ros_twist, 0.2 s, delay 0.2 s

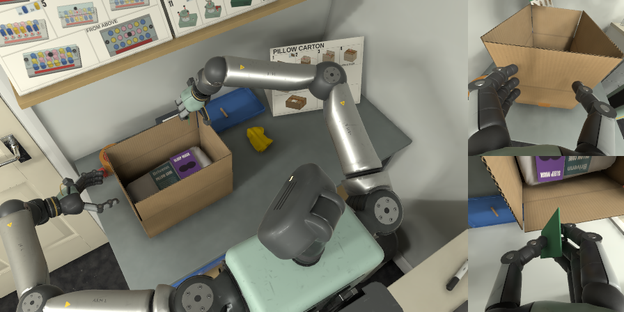R 685 0 326, 45 16 -88, -8 99 14, 0, tips 0 -6 143, 23 17 145, 0 8 147, -23 2 145. L 585 346 226, 13 -92 -37, -99 -15 1, 89, tips 0 54 145, 23 -53 147, 0 -53 146, -23 -53 147. Camera -99 259 1258, 49 -27 -83, -48 -88 1

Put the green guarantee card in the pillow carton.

right_twist: {linear: {x: -0.095, y: 0.228, z: -0.071}, angular: {x: 0.27, y: 0.12, z: -0.01}}
right_gripper: {position: 0.000}
right_thumb: {thumb_x: 0.000, thumb_y: 0.000, thumb_z: 0.000}
right_index: {index_x: 0.000, index_y: 0.000, index_z: 0.000}
right_middle: {middle_x: 0.000, middle_y: 0.000, middle_z: 0.000}
right_ring: {ring_x: 0.000, ring_y: 0.000, ring_z: 0.000}
left_twist: {linear: {x: 0.000, y: 0.000, z: 0.000}, angular: {x: 0.00, y: 0.00, z: 0.00}}
left_gripper: {position: 0.090}
left_thumb: {thumb_x: 0.000, thumb_y: 0.000, thumb_z: 0.000}
left_index: {index_x: 0.000, index_y: 0.000, index_z: 0.000}
left_middle: {middle_x: 0.000, middle_y: 0.000, middle_z: 0.000}
left_ring: {ring_x: 0.000, ring_y: 0.000, ring_z: 0.000}
